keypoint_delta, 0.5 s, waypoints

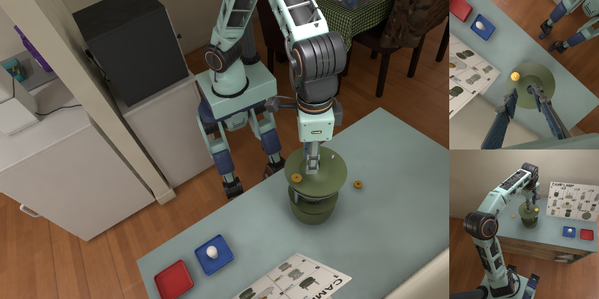R 95 560 386, 0 100 0, 8 0 100, 37. Base. Camera 1706, -16 77 62, 98 20 0

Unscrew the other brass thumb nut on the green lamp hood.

R469517486464500516533500485 B500500500
